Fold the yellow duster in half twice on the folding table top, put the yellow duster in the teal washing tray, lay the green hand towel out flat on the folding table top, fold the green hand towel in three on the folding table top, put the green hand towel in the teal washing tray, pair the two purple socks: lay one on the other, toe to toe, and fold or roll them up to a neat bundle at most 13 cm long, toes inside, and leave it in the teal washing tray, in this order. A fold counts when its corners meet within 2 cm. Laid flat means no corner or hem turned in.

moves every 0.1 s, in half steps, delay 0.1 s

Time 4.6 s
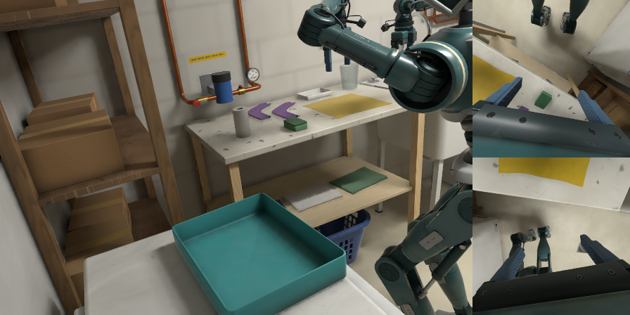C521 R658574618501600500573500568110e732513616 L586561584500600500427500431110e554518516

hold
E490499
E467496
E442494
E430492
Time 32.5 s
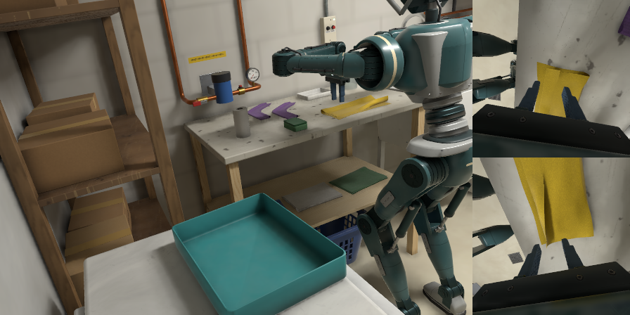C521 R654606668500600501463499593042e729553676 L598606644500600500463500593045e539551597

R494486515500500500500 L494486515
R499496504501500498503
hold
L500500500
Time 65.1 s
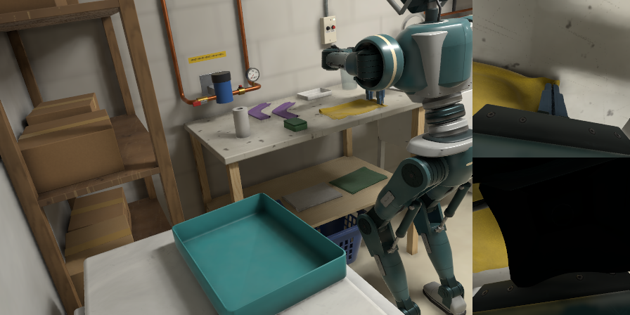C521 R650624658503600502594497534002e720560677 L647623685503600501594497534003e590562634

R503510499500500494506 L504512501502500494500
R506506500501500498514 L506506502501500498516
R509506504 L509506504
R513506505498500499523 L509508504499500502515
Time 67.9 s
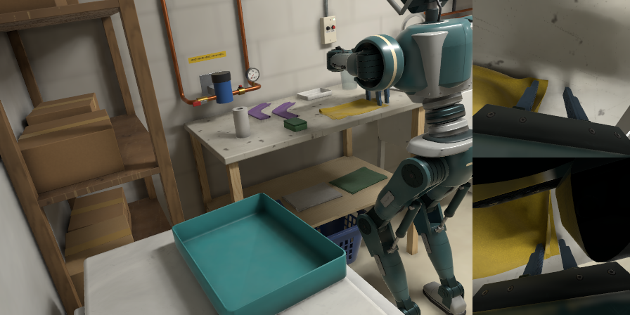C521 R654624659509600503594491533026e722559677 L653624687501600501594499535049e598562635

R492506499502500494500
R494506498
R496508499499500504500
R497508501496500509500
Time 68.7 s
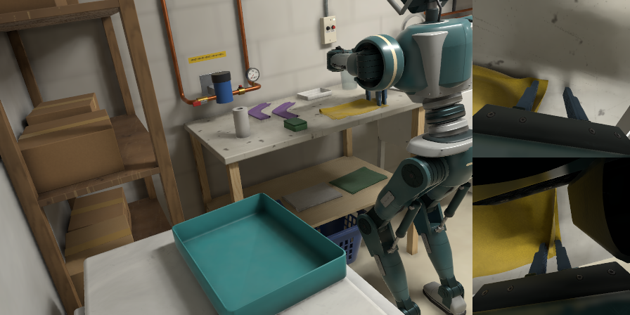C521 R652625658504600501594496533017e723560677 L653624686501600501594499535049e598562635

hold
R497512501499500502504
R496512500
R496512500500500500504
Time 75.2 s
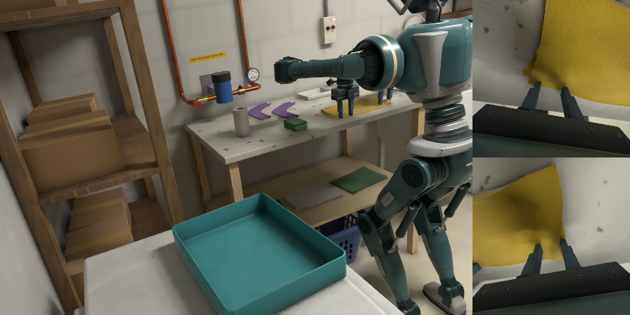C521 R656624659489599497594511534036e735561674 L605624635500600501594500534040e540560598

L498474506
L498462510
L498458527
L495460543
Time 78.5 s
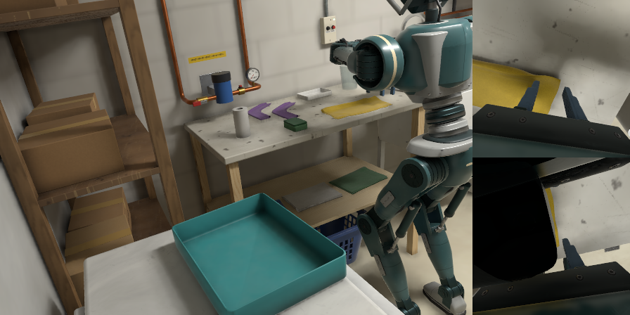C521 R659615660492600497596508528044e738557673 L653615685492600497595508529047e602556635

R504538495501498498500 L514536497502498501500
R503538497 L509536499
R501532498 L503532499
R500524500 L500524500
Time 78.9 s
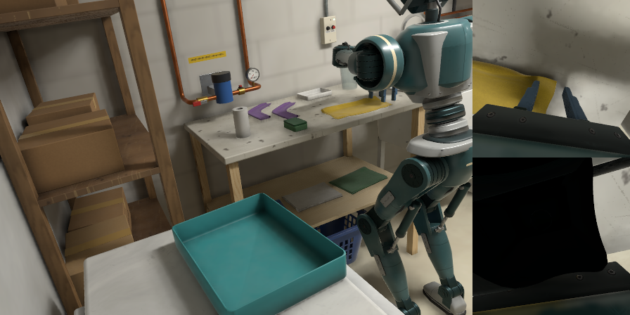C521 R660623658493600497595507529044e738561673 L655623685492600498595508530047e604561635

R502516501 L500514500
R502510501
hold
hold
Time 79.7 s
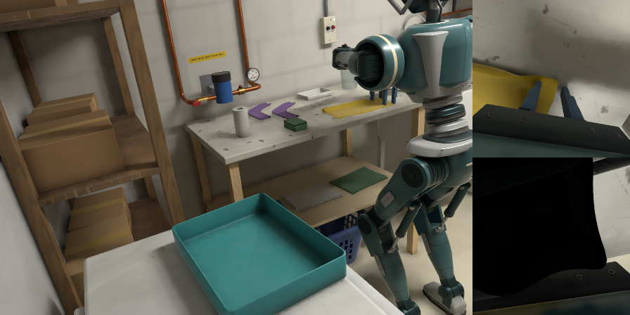C521 R661625659494600499595506529033e737562674 L656624685494600499595506530034e603561635

R479512494 L476512495
R487512495498502499490 L480512496498500499490
R489512496502502490500 L484514498502500490490
R491514496505500478494e443490514 L484516498506500481493e446506495
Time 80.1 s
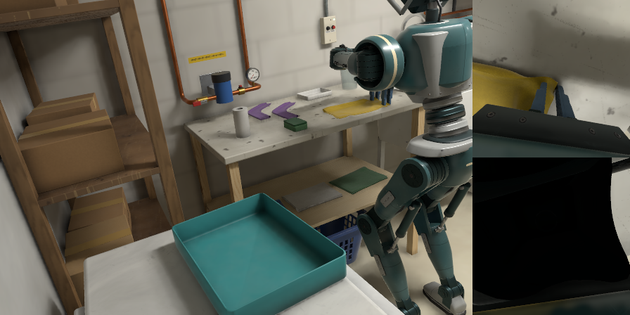C521 R657625658494600499596506529011e732562675 L653624684495600499595505530015e598561635

R489514496502500484495 L482516497503500486493
R491514496500500494500 L482518497500500496494
L487518499498500499494
R496512499 L487516499497500501495
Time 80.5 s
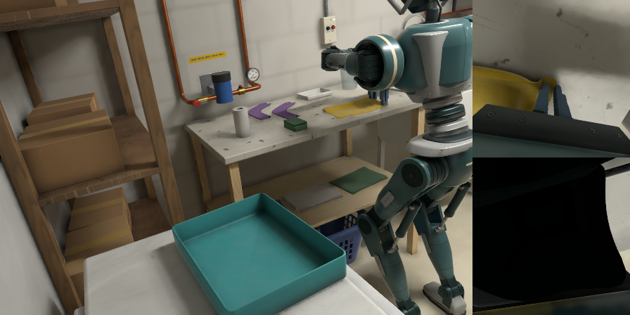C521 R655625657503600502596497529003e725560677 L651624683503600502596496529011e592561634

R493508497499500497500 L486512498497498501495
R489500496 L483504500
R483484493 L477492497
R480470492 L472478495500500500500
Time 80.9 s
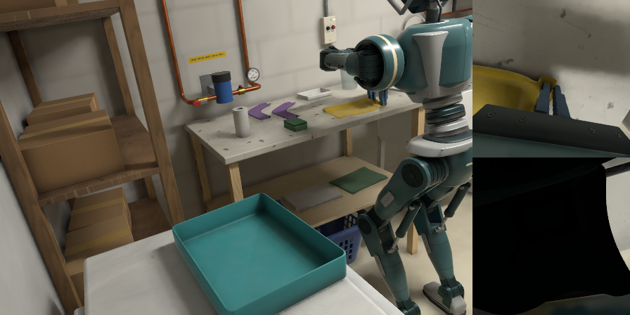C521 R654624657504600502596496529003e723560677 L650623683504600502595496530007e590561634

R478464491499500497500 L473468493
R478464491 L477466493501500498500
R483472493 L484472496
R489482496 L491482496
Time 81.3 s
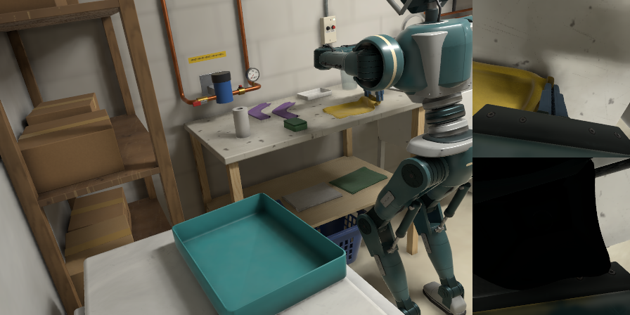C521 R648616655505600501596495529003e717556678 L644616681504600502595495529003e583557632

R496492499 L494490498
hold
R500500500
hold
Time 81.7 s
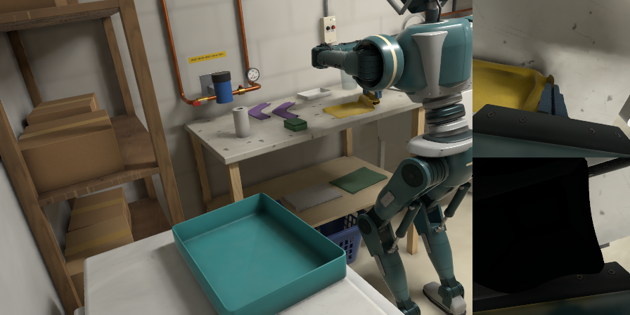C521 R648615655505600501596495529003e716555678 L643614681504600502595495529003e582556632

hold
hold
R492492499501500498500 L490494498499500497500
R481484494 L479484494
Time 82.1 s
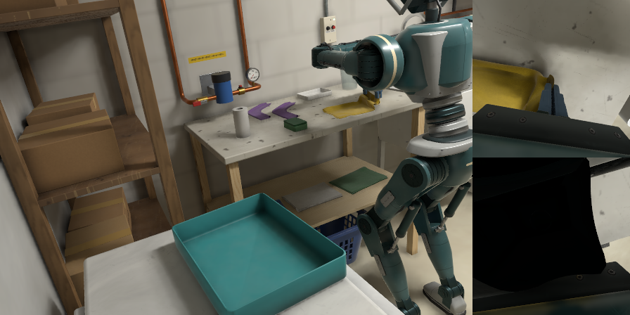C521 R647614654505600501596495529003e715555678 L643614681504600502595495529003e581556631

R462472487501500496500 L460472488501500496500
R447464481501498496500 L443466481502500494500
R434466478502498494500 L429466478501500492500e425484461
R428472475502500490500e405476483 L422472475501500492500e424488454
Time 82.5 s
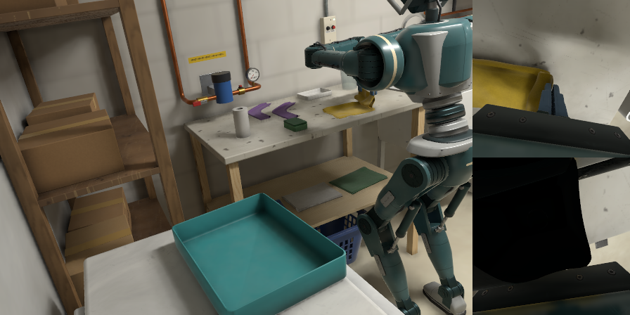C521 R638608652508600503595492529003e702551677 L632608677509600503595491529003e568553626

R428486475502500490500e406480477 L424486476502500490500e427500451
R434502478504500491500 L429500478502500490500
R439514480504500491500 L435514478502500490500
R443518481502500490500 L439518480502500490500
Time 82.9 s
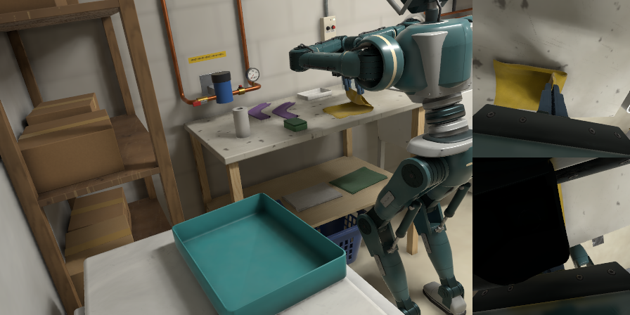C521 R624606647515599505594484529003e686549673 L618605673515599504594484529003e556554617

R448518484502500490500 L447518483504500491500
R456516487503500493500 L454516486503500493500
R470512490501500496500 L468512489
R483508493501500498500 L481508494501500498500
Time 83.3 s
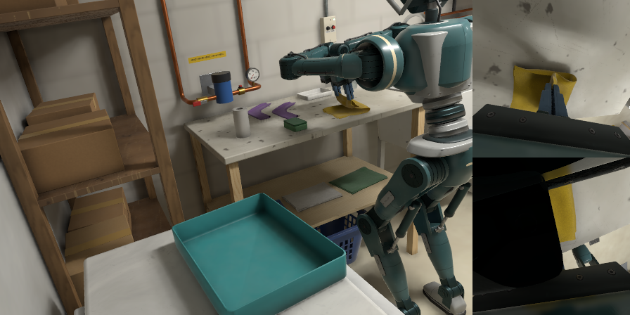C521 R612609643523597507593476528003e670551664 L604609669522597507593477529003e545559606

R493504497 L492504499501500498500
hold
L498500499
hold
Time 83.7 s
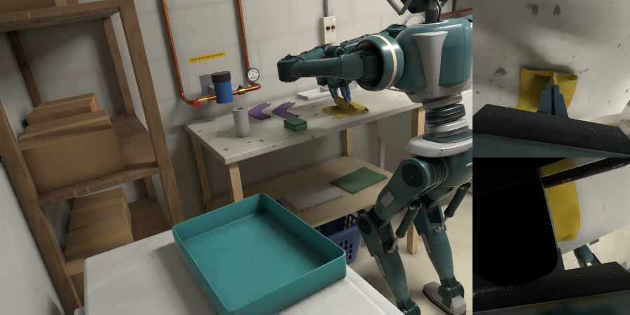C521 R610610643523597507593476528003e668551664 L603610668523597507593475528003e544559605

L500500500
hold
R494502500501500498500 L496502500501500498500
R486506497501500496500 L488504497502500494500
R475510492502500494500 L479510494502500490500
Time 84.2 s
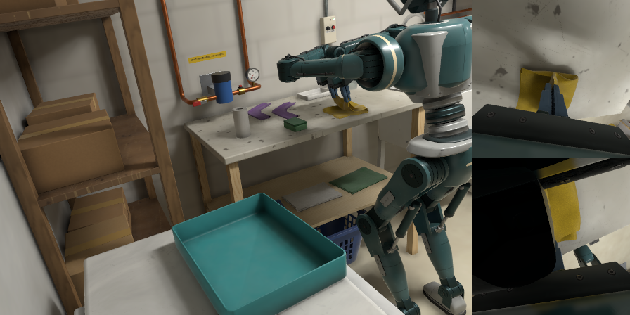C521 R609610642524597507593475528003e666552662 L602610668524597507592475528003e543560603

R470514490503500493500 L473516491503500488500
R471522491503500493500 L473522491504500489500
R478526491502500494500 L479526494504500489500e485514472
R483528493502500494500 L486528497504500489500e489512478
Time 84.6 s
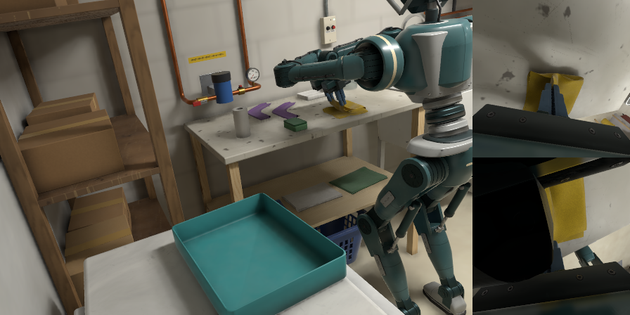C521 R603614640529595509591469528003e658554656 L597614666533594510590466528003e539564596

R486528497502500494500 L491528496504500491500
R493522497 L493520497502500494500
R496512499501500498500 L496512499501500496500
hold
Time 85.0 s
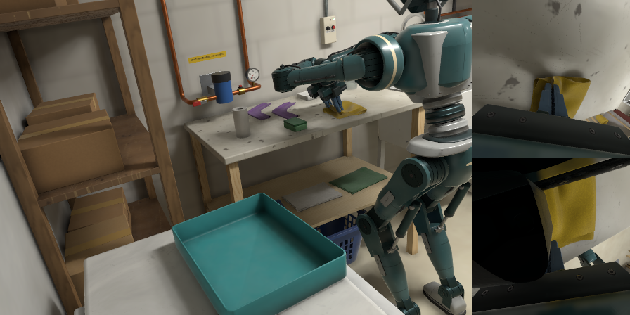C521 R601619640532594510590466527003e655557653 L595619666538592511588460527003e538566593

hold
hold
R498502499499500502500 L499502502
R496502500497500503500 L497504501
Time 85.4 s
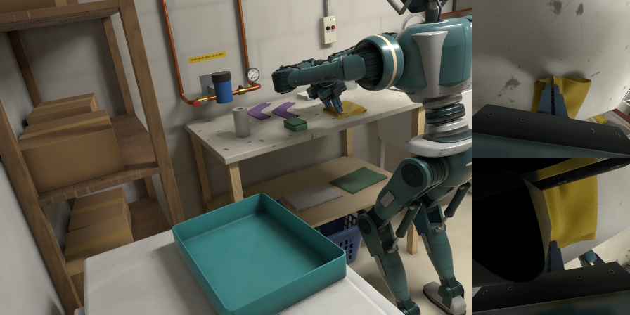C521 R600620640532594511590466527003e655557652 L595620666539591512587460527003e537567593

R494502500
R494502498499500502527 L496502500500498500527
hold
L500502500
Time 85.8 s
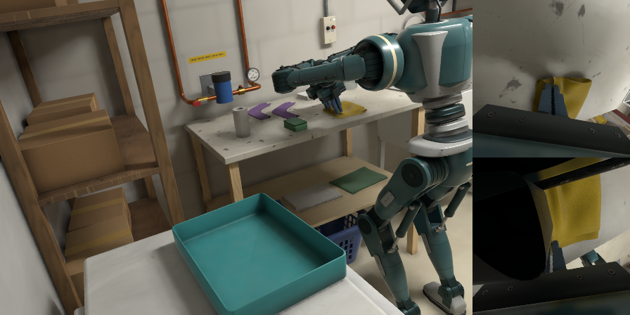C521 R599620639531595509590468528016e655558652 L594620666539591512587459527012e537567593

hold
hold
hold
hold
R496500500499500504500 L496500499499500504500
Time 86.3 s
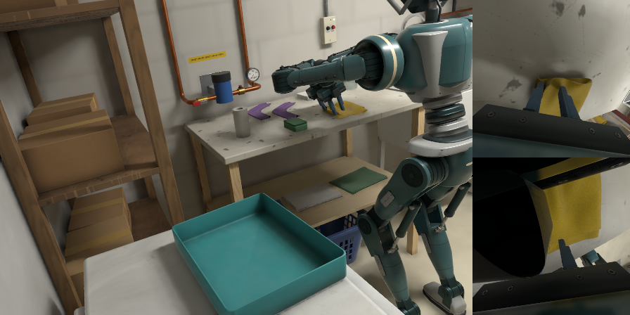C521 R599620639531595509590468528030e655558652 L594620666539591512587460527030e537567593

R490500498496500509500 L490500498496500509500
R484498496495500517500 L484500496493500519500
R479496494493500523500 L479496494491500527500
R479490494492500525500e523492524 L477490493491500529500
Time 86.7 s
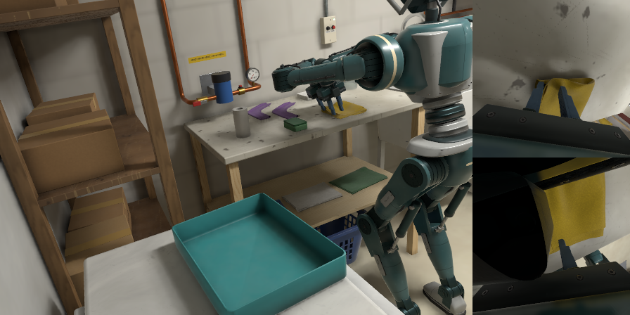C521 R597620639522597507593477529030e658558655 L591620665529595509591470529030e538564595

R481482494492500525510 L481480494490500530509
R492466499493500523500 L491468496491500529500
R504456501494500519517 L502458501492502525514
R509460504497500512500 L509462504495502517500
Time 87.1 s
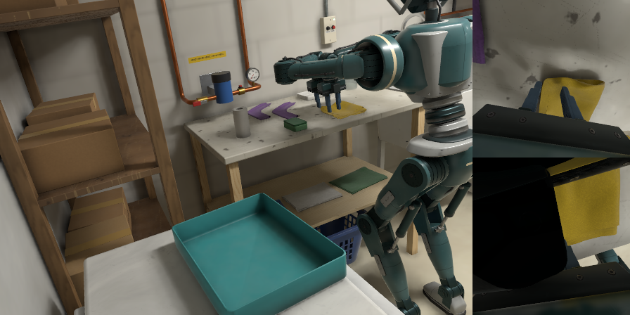C521 R594616638506600501595494530039e663556660 L588616664510599503595490530039e541559600

R512472503498500506500 L511472504497500512500
R508486501 L506484502
hold
hold
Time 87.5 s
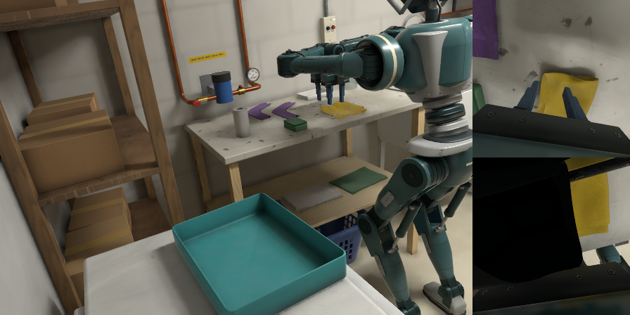C521 R596609638499600500596501530047e667553663 L590609665500600500596500529047e544555605

hold
R522508509500498500504
R544516520500494500512
R568522529500490500500e560506537
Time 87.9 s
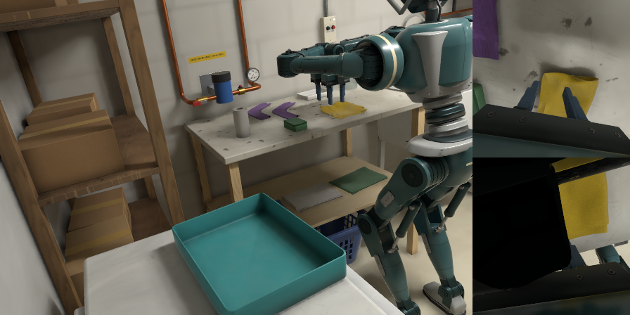C521 R599610640500600500595500531053e672554666 L590609664500600500596500529047e544555605

R582528533501490498506e575504539
R576532531503490499500 Le500498500
R558534523500492500500
R530532512500496500500
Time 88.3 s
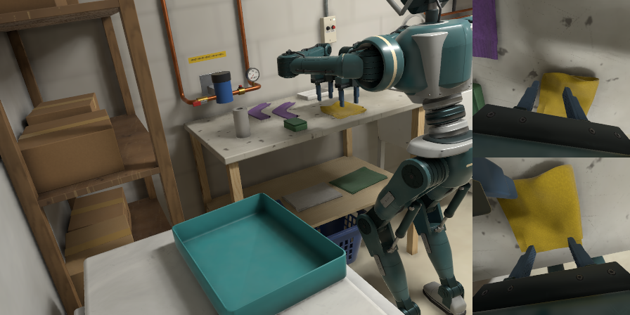C521 R614616646500600500593500537064e684555672 L590610665500600500596500529047e544555605

R506532502
R493528497
R491524496
R494520500
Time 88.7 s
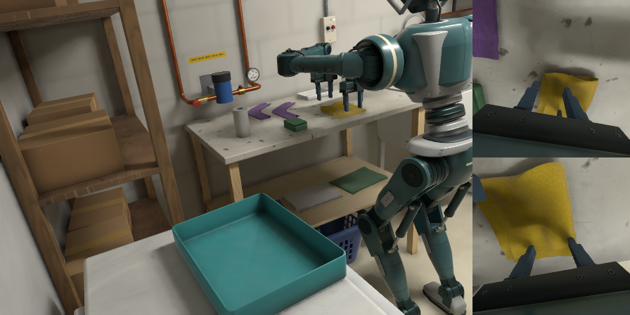C521 R617622647500600500592500539064e687559673 L590609665500600500596500529047e544554605

R496514499500500500503
R496512499
R496512499500498500504 L500502500
R497512497500496500500
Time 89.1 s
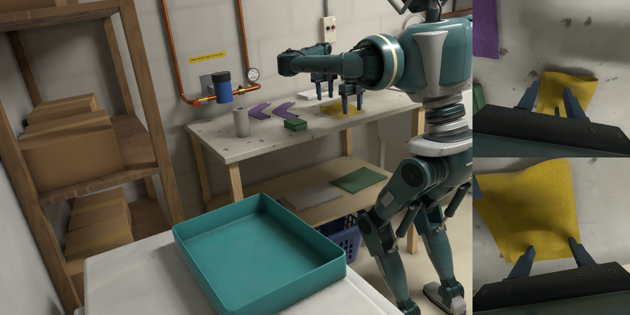C521 R616624646500600500592500539069e686560673 L590609664500600500596500529047e544554605

R497510497498496499505
R497512497498496499500
R497512497500496500504
R495512496500496500500
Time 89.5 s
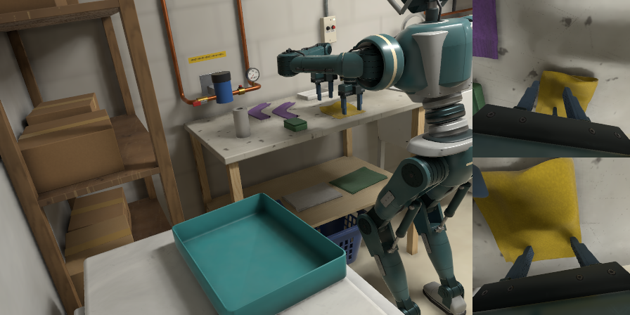C521 R615624646500600500591500542075e685560673 L590609664500600500596500529047e544554605

R497512497500496500505
R498512495500496500500
R498512495498496499503
R496512494498496499500
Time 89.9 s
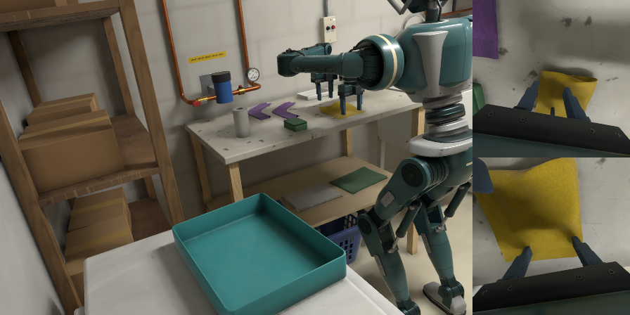C521 R614624645500600501590500544081e684560672 L590609664500600500596500529047e544554605

hold
hold
R499512497500498500500
hold
hold
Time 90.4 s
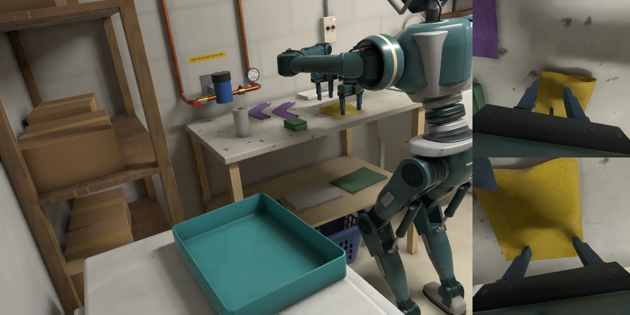C521 R614624645500600500589500545081e684560672 L590609664500600500596500529047e544554605

R499506497
R499498497498500499497
R493484495
R486470492500502500490
R470462488500508500500
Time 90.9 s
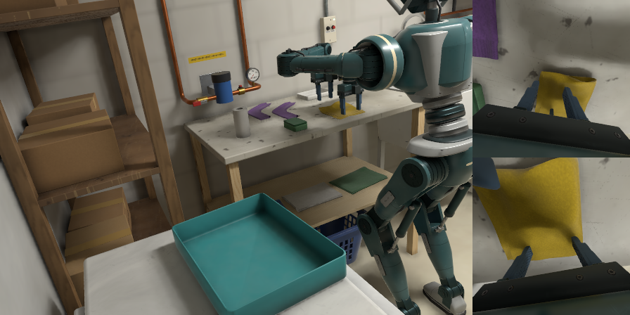C521 R613622645500600500589500545074e683558672 L590609664500600500596500529047e544554605

R453460483500514500485
R442464479500518500500
R441474476500518500489
R454482481500514500500
